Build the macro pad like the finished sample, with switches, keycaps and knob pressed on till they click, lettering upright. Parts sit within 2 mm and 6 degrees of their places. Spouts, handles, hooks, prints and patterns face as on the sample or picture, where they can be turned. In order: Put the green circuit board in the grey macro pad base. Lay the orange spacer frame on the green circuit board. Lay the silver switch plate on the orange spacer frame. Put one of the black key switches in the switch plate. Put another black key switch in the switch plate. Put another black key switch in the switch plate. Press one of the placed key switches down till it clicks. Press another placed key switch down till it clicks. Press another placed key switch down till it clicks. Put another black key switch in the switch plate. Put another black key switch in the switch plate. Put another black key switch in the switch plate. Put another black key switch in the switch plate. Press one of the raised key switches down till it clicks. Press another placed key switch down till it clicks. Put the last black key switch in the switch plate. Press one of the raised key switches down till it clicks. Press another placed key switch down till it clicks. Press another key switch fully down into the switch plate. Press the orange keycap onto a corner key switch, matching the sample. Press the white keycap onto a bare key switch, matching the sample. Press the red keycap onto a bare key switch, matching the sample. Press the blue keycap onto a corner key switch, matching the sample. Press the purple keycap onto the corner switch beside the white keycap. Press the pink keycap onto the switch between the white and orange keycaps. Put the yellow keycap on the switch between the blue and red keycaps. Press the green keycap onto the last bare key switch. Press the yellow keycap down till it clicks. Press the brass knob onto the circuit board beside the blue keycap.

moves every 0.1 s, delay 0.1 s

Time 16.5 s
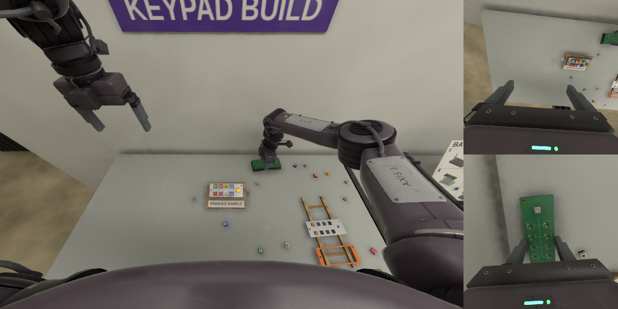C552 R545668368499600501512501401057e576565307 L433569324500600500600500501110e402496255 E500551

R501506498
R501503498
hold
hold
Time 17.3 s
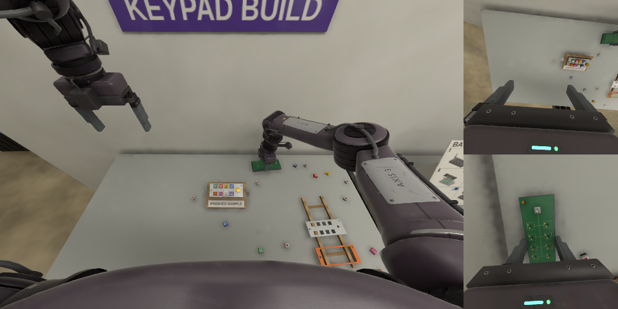C552 R545671368500600501512501401059e574567308 L433569324500600500600500501110e402496255 E500551

R501500498
hold
R500493499e497495500
R500484498e501488500
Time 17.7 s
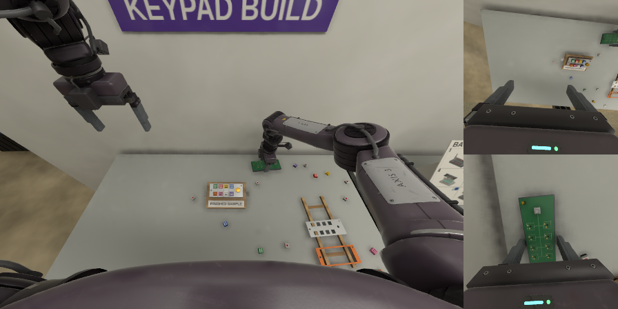C552 R545671367499600500512501401066e574567307 L433569324500600500600500501110e402496255 E500551

R503476493
R508473483
R515479472500500500508
R521489461
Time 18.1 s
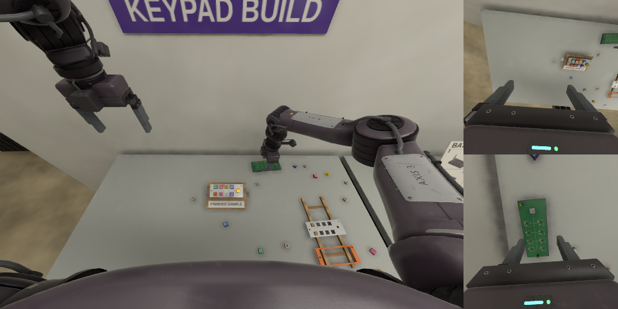C552 R547662363500600501512501401066e582561306 L433570324500600499600500501110e402496255 E500551

R525497453
R525499452
R524500452
R524500452499501500500e534497472
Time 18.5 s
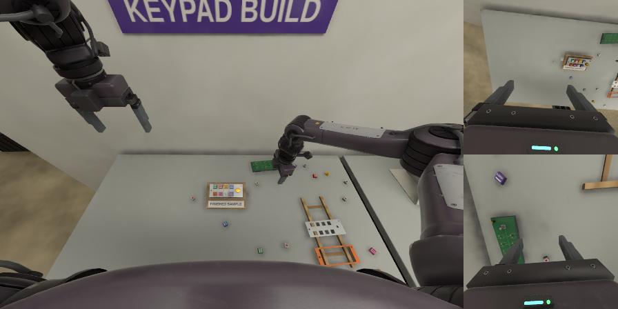C552 R557660343499600501511501401074e602558297 L433570324500600500600500501110e401496255 E500551

R524500452e531494471
R524500453
R523500453
R524500452
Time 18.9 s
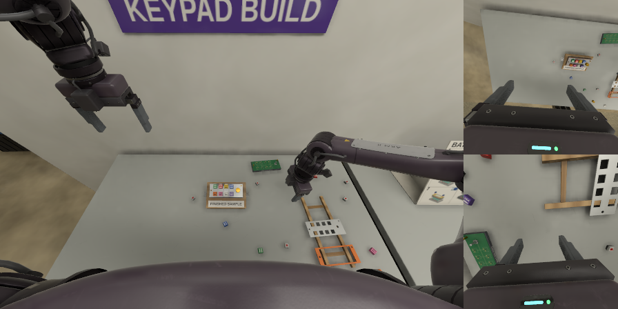C552 R568660323499600501511501401074e618556283 L433570325500600500600500501110e402496255 E500551

R524500453
R524499453
R524499452
R523500453
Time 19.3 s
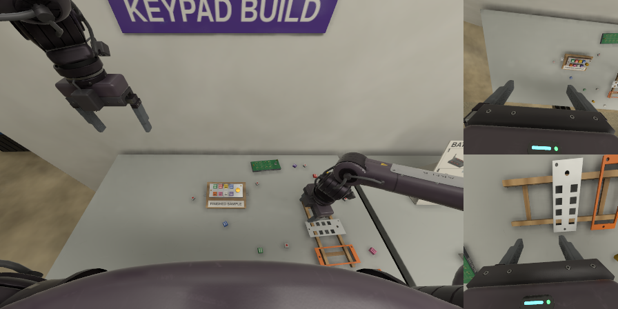C552 R579660302499600501511501401074e629556263 L433570325500600500600500501110e401496256 E500551

R523500453
R524500453
R524502453
R523505454500501500500e495494440
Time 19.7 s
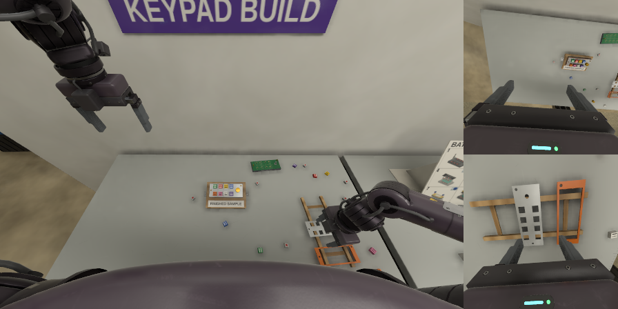C552 R590661282499600501511501401074e634555237 L433570325500600500600500501110e401496256 E500551

R519511461e493495455
R512519475e497495486 Le501498502
R506521488499500499500e503497509
R502519496e504499518
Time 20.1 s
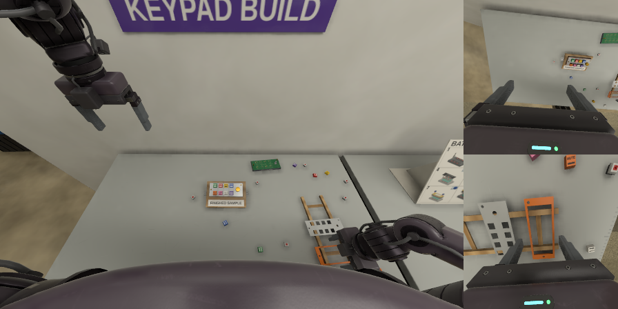C552 R598667269499600500510500400074e632552219 L433569325500600500600500501110e402496257 E500551

R500513499e503501515
R499504499
R499500498
hold
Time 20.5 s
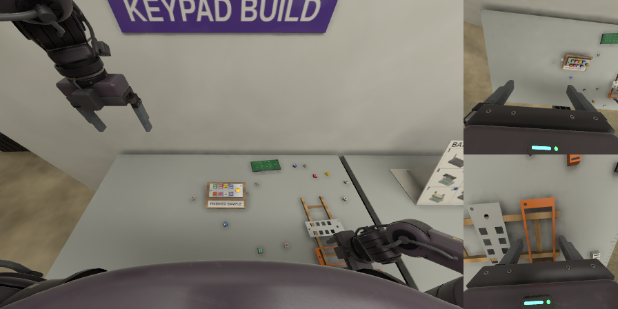C552 R598672267500600500510500400074e633551223 L433570325500600499600500501110e402496256 E500551

hold
hold
hold
R498499501
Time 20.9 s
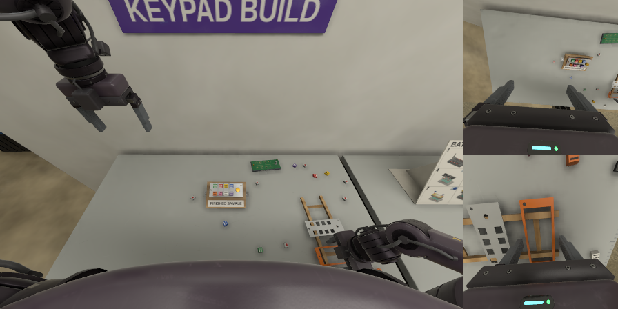C552 R598672268500600500510500400074e633552224 L433570325500600500600500501110e402496256 E500551

hold
hold
hold
R498499498
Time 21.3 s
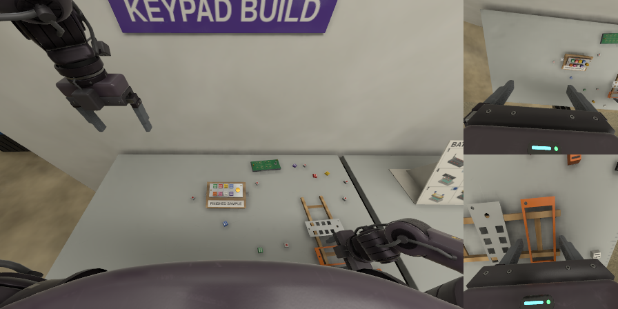C552 R597672268500600500510500400074e633552224 L433570325500600500600500501110e402496256 E500551

R498499498500500500480
hold
R499500499
hold
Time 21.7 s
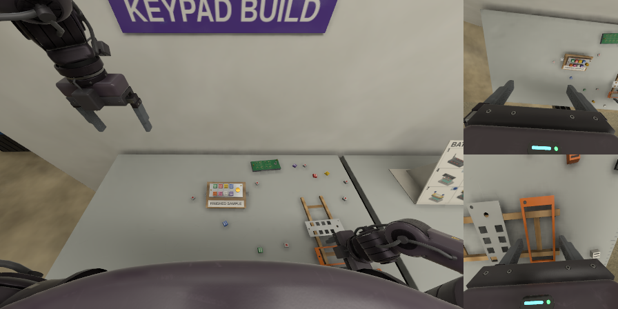C552 R597671268500600500510500400073e633552224 L433570325500600500600500501110e402496256 E500551

hold
hold
R499498499
R498490501501500500496
R496481505
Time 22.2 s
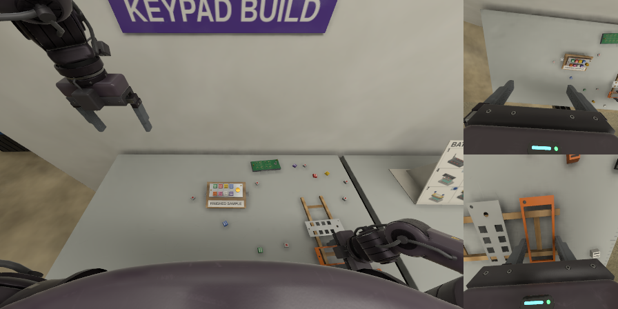C552 R597671268500600500510500400057e633552224 L433570325500600500600500501110e402496256 E500551

R489479517
R481483531
R476490540
R474495544
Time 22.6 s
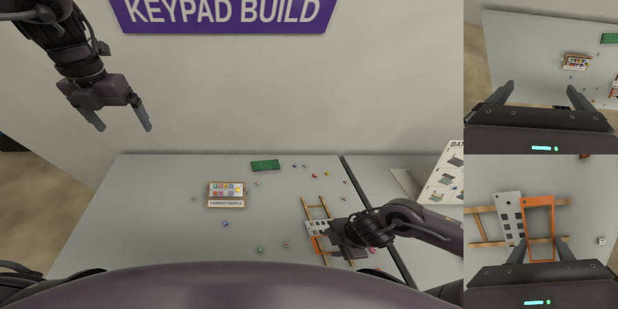C552 R591663278500600501510501400057e634553229 L433570325500600500600500501110e402496257 E500551

R473498545
R473499543e489506561
R474499543
R474498543500499500500
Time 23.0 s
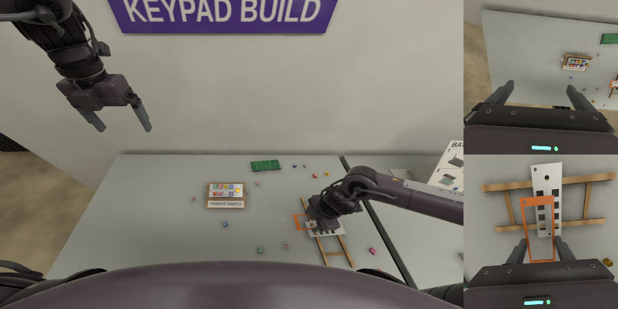C552 R579663297500600500510500400057e632557254 L433570325500600500600500501110e402496256 E500551

R473499543
R474499543
R474499543
R474499544e470501540
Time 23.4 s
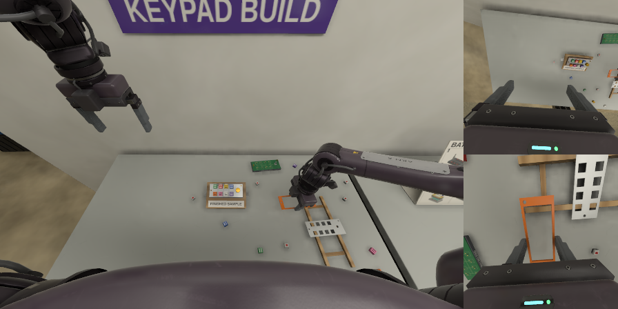C552 R567663317500600500511500401057e622559276 L433570325500600500600500501110e402496255 E500551

R474499543
R474499543
R474499543
R474499543501499500500
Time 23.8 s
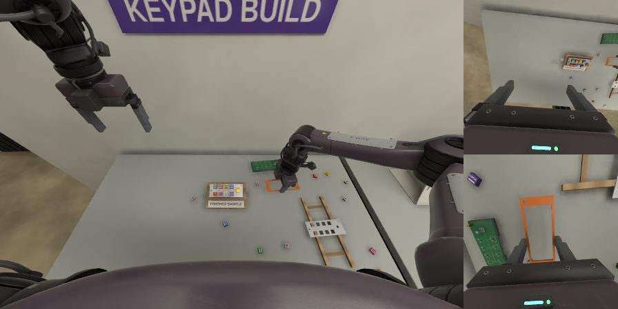C552 R556663337500600500511500401057e608560292 L433570325500600500600500501110e402496255 E500551

R475499542
R476499541
R479499536
R483499529
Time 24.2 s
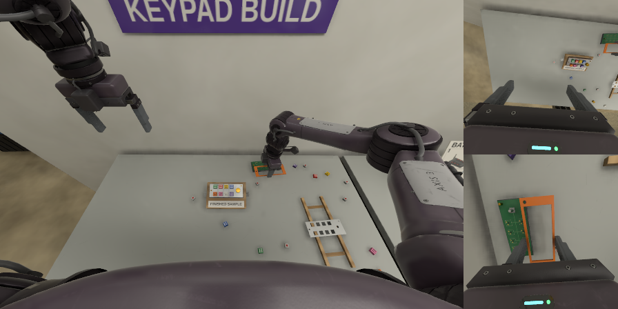C552 R544663355500600500512500401057e591562303 L433570324500600500600500501110e402496255 E500551

R489500520
R494501512
R498500505
hold
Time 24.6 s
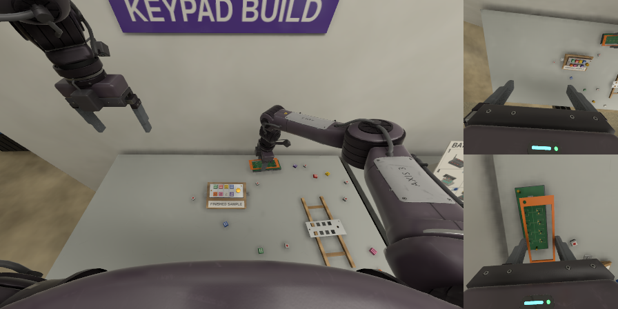C552 R540663364500600500511500401057e579564307 L433570324500600500600500501110e402496255 E500551

hold
hold
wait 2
R501499497
R502499497
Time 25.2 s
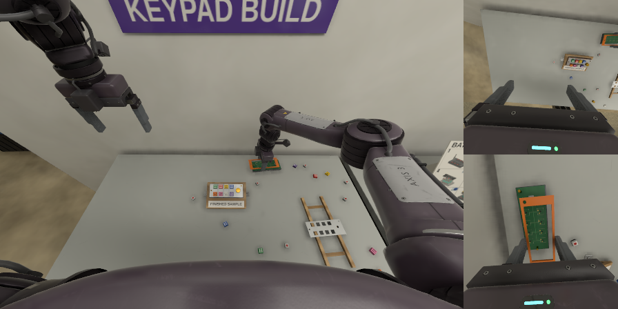C552 R540663364500600500511500401057e578564307 L433570324500600500600500501110e402496255 E500551

hold
R501499498
hold
hold
R505501502
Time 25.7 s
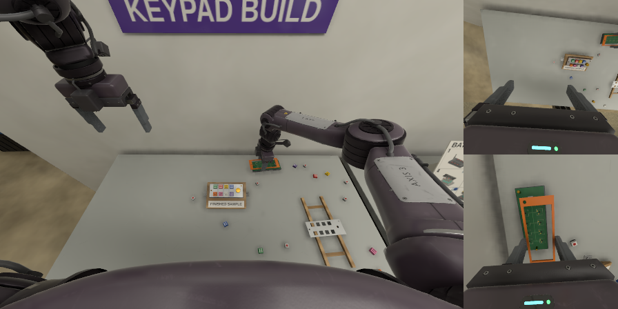C552 R540663364500600500511500401057e579564307 L433570324500600500600500501110e402496255 E500551

R509502506
R511504507
R510507506500499500500
R506508503
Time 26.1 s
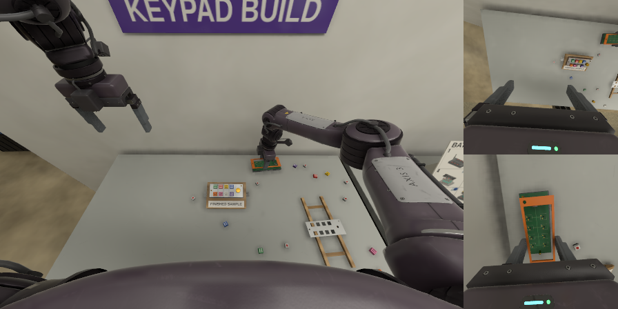C552 R543664366500600500511500401057e577565307 L433570324500600500600500501110e402496255 E500551

R503507500
R501505498
R501504498
R501505499
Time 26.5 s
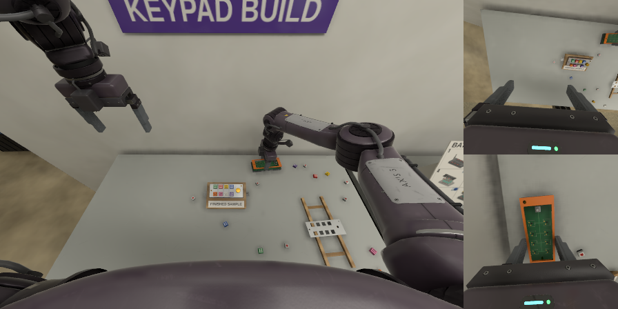C552 R544668367500600500512500401057e576567307 L433570324500600500600500501110e402496255 E500551

R500505499
R500506498
R501506498
R501503498
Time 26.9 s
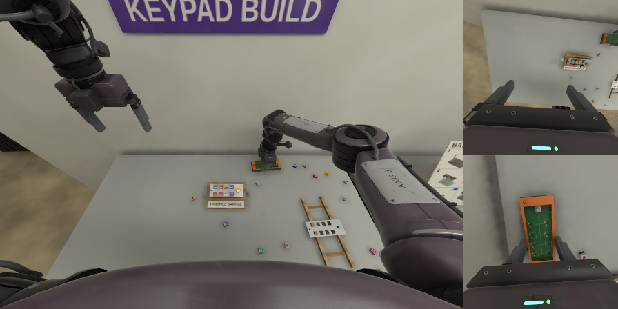C552 R544670368500600500512500401057e574568307 L433570324500600500600500501110e402496255 E500551

hold
hold
R501500498500500500510
R501500498500500500509
hold
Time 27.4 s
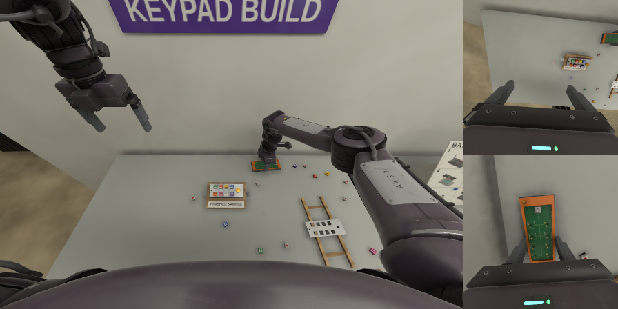C552 R544671368500600500512500401057e574569307 L433570324500600500600500501110e402496255 E500551

hold
R501498498
R501489498
R502479497e506486501
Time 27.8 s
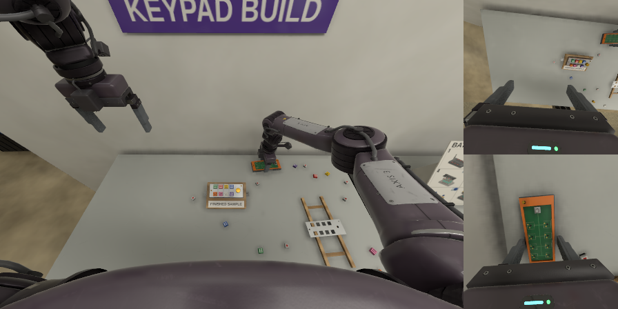C552 R545671367500600500512500401066e574569307 L433570324500600500600500501110e402496255 E500551

R508477486
R516481473500501500508
R524489463
R528496457
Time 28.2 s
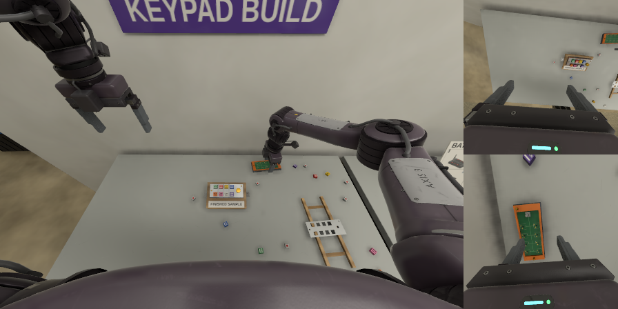C552 R549662360500600501512501401066e586562305 L433570324500600500600500501110e402496255 E500551

R529499455
R528499455
R528500455e535496472
R528500455e533495469
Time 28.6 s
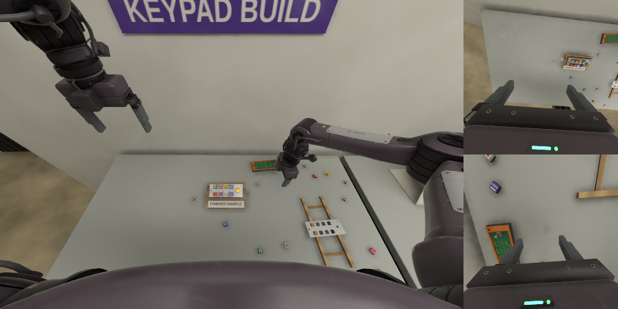C552 R562662341500600501511501401074e606561294 L433570324500600500600500501110e401496255 E500551

R528500455499501500500e530494468
R528500455e529497464
R528499456e526498462
R528499455500500500500e525496457
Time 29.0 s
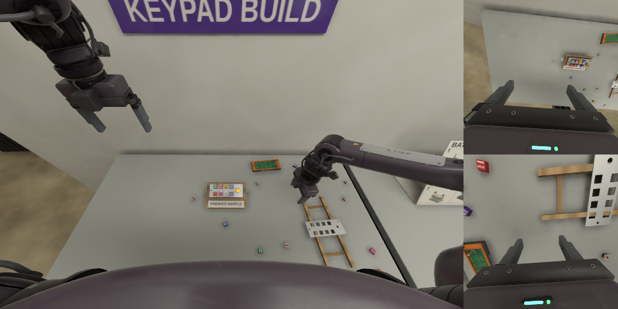C552 R575662321500600500510500401074e621558278 L433570325500600500600500501110e401496255 E500551

R528500455e521497455
R528501455500501500500e517496454
R528502456
R525505460
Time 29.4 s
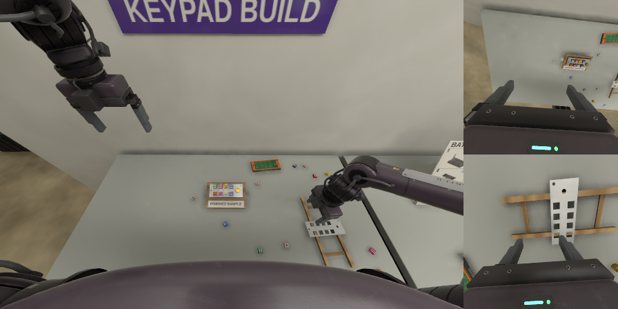C552 R588662302500600500510500400074e631557257 L433570325500600500600500501110e401496256 E500551

R519513470
R511520481
R505520492
R501515498
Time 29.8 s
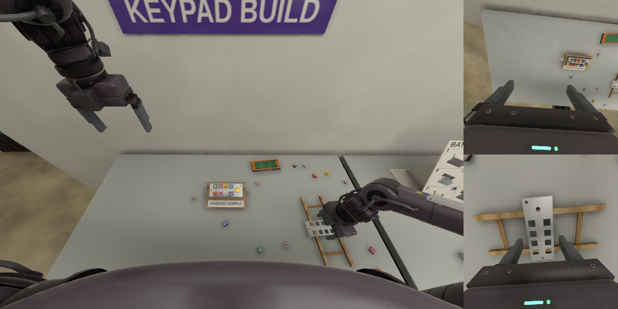C552 R595669291500600500510500400074e634556244 L433570325500600500600500501110e401496256 E500551

R499508499
hold
hold
hold
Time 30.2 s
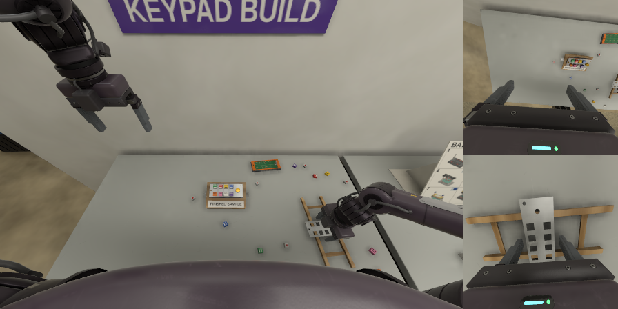C552 R595672290500600500510500400074e633557245 L433570325500600500600500501110e402496256 E500551

R499499500
hold
hold
R498499499
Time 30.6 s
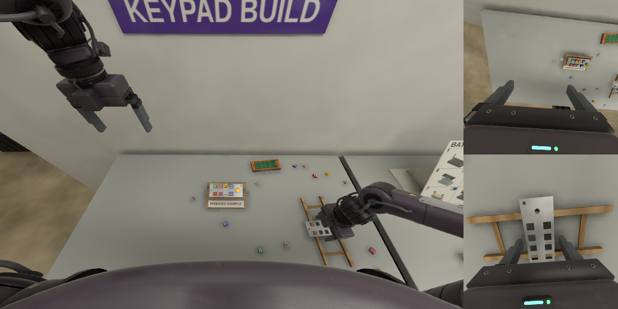C552 R595672291500600500510500400074e633557245 L433570325500600500600500501110e401496256 E500551

R498499499500500500480
hold
hold
hold
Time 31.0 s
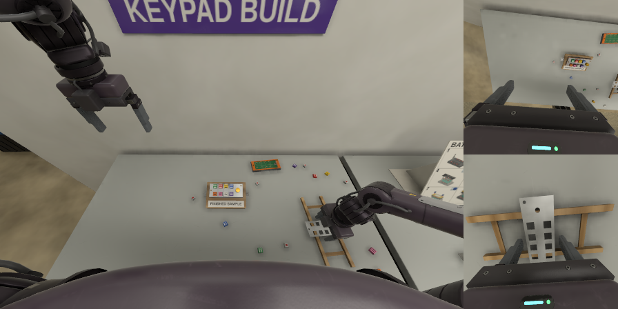C552 R595672291500600500510500400074e633557246 L433570325500600500600500501110e401496256 E500551

hold
hold
hold
hold
R499494500500500500496
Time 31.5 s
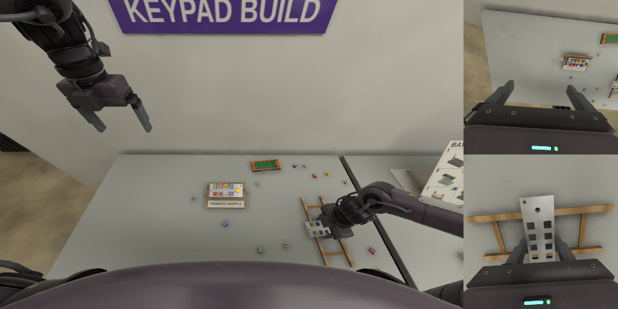C552 R595672291500600500510500400058e633557246 L433570325500600500600500501110e401496256 E500551

R498485502
R491479510
R481480523
R473485535
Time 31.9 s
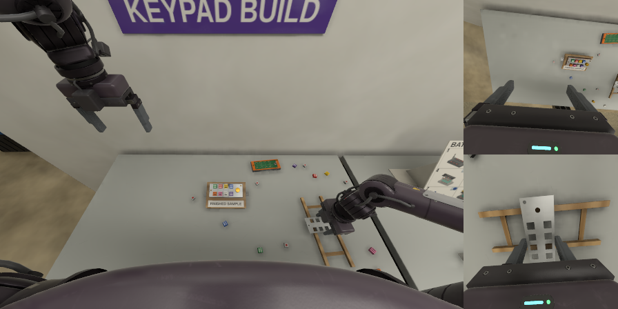C552 R592666295499600500510500400057e633556246 L433570325500600500600500501110e401496256 E500551

R469492541
R468497542e481504554
R468499541500499500500e477503552
R469499541e474503548
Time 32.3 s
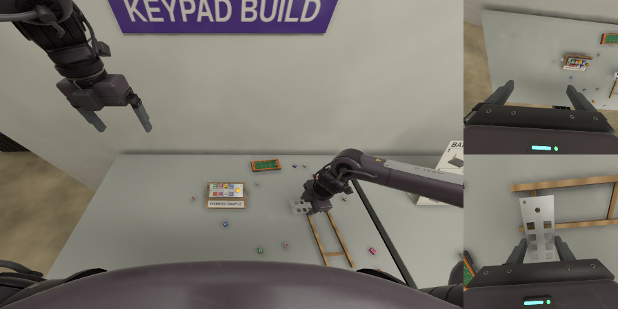C552 R579663312500600500510500400057e628558265 L433570325500600499600500501110e402496256 E500551

R468499540e471504544
R468498540e468505541
R468499541e466504538
R469500542e463503536
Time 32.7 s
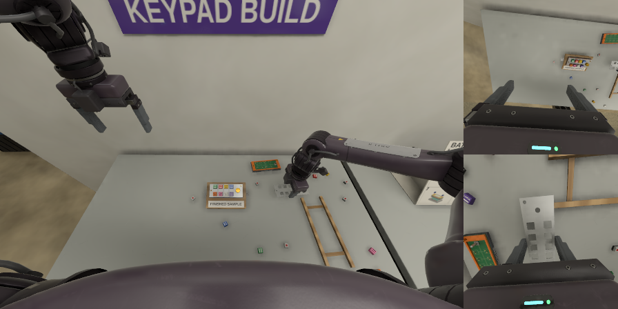C552 R564663331500600499510499401057e615560285 L433570325500600500600500501110e401496255 E500551

R469499542501499500500
R469498541
R469498540
R472499536
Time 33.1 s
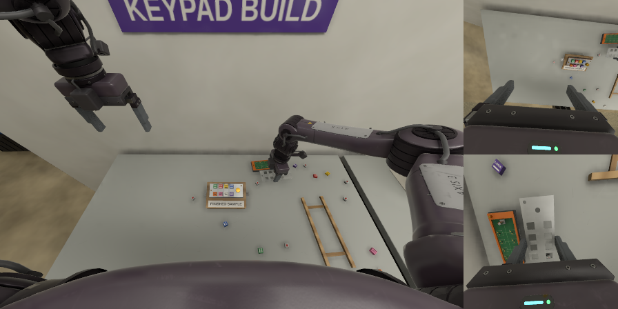C552 R550662350500600500511500401057e598561299 L433570325500600500600500501110e402496255 E500551

R477499530
R483500523
R489501515
R494501507
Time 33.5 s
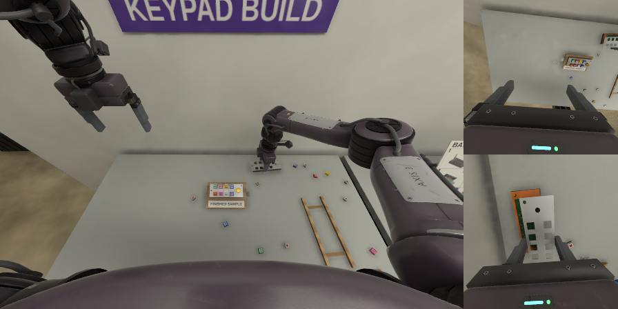C552 R541663362500600500511500401057e582563306 L433570324500600500600500501110e402496255 E500551

hold
hold
hold
R501499499
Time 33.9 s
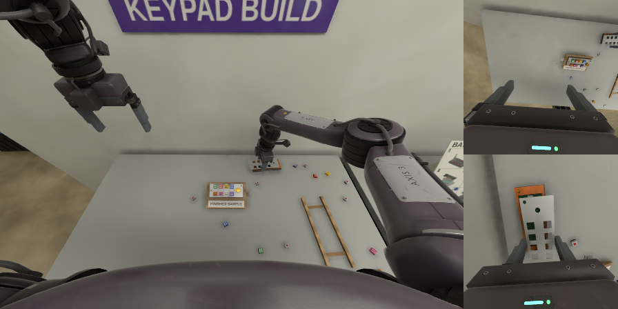C552 R540663364500600500511500401057e578563307 L433570324500600500600500501110e402496255 E500551

R503500501
R508502505
R511504507
R511505507
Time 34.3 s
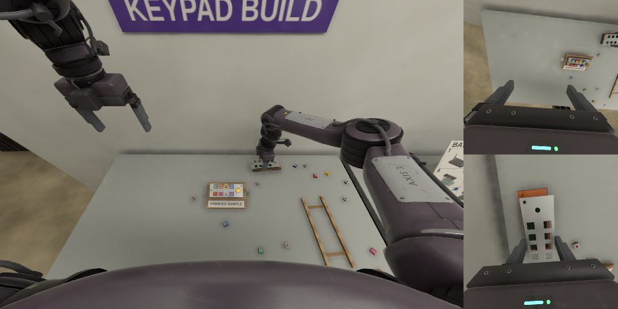C552 R542664366500600500511500401057e578564307 L433570324500600500600500501110e402496255 E500551

R509507504
R505507501
R501506499
R500505498
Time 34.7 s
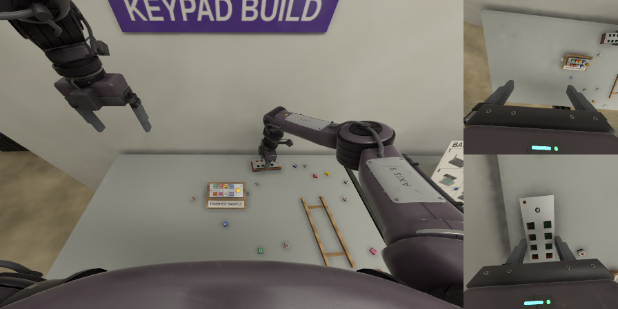C552 R544667368500600500511500401057e576566307 L433570324500600500600500501110e402496255 E500551

R500505498
R501505498
R501504499
hold
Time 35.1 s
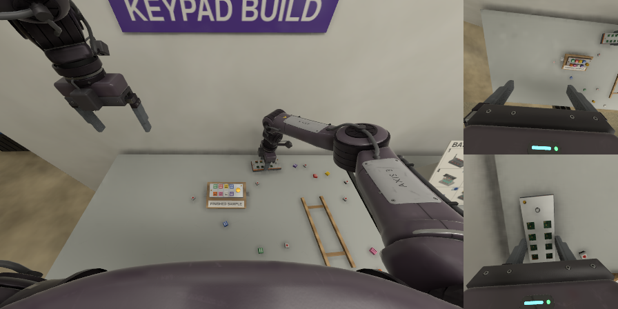C552 R544670368500600500511500401057e575567307 L433570324500600500600500501110e402496255 E500551

hold
R501500499500500500510
R501500499500500500509
hold
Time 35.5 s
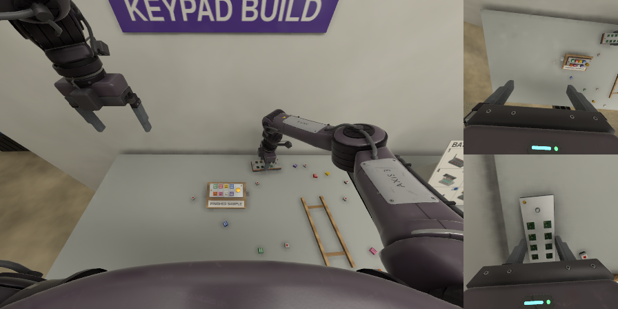C552 R544670368500600500511500401057e574567308 L433570325500600500600500501110e402496255 E500551

hold
R500498498
R500489497500499500500
R504481497500498500463
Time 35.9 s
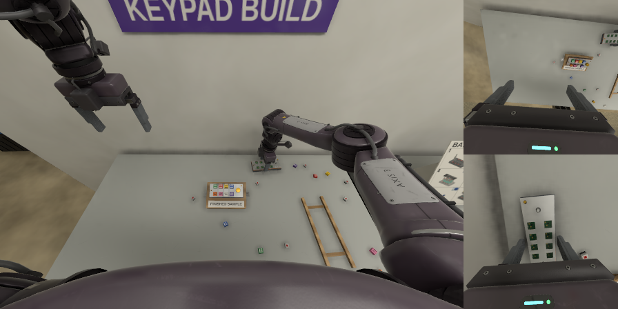C552 R544669368500600500512500401066e574567307 L433570324500600500600500501110e402496255 E500551

R520482494500497500500
R536487489500497500500
R546493487500497501500e535489489
R550497487500497501500
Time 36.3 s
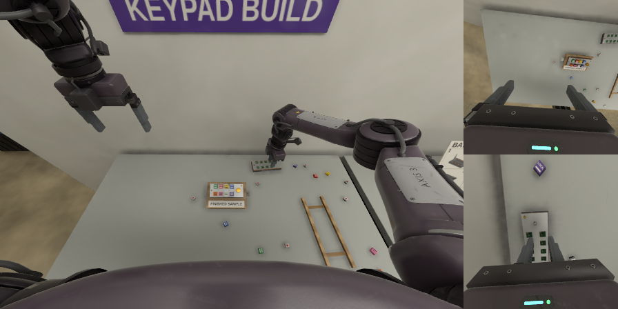C552 R555663365500600500516500401029e584563306 L433570324500600500600500501110e402496255 E500551

R550499487500496500500
R549499486500496500500
R549499486500497500500
R549499487500497500500
